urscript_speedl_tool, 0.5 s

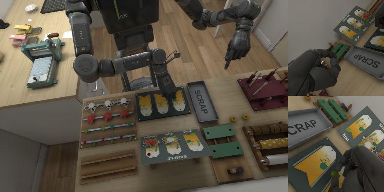R 69 701 411, 0 100 -1, 43 -1 -90, 4, tips 17 33 107, 18 60 107, 6 44 68, -10 41 61, -21 40 55. L 358 585 515, -9 96 -26, 29 28 92, 0, tips 33 -78 94, 29 -110 122, 6 -40 64, -10 -38 59, -22 -38 55. Base. Camera 747, -8 86 50, 100 9 0

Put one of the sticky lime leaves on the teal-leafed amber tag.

speedl(in_tool([0.124, -0.014, 0.047, 0.01, -0.01, 0.00]), a=5) # right
rq_move(251) # right
set_thumb([0.000, 0.000, 0.000]) # right
set_index([0.000, 0.000, 0.000]) # right
set_middle([0.000, 0.000, 0.000]) # right
set_ring([0.000, 0.000, 0.000]) # right
set_little([0.000, 0.000, 0.000]) # right
speedl(in_tool([0.000, 0.000, 0.000, 0.00, 0.00, 0.00]), a=5) # left
rq_move(255) # left
set_thumb([0.000, 0.000, 0.000]) # left
set_index([0.000, 0.000, 0.000]) # left
set_middle([0.000, 0.000, 0.000]) # left
set_ring([0.000, 0.000, 0.000]) # left
set_little([0.000, 0.000, 0.000]) # left
set_base([0.000, 0.000, 0.000])
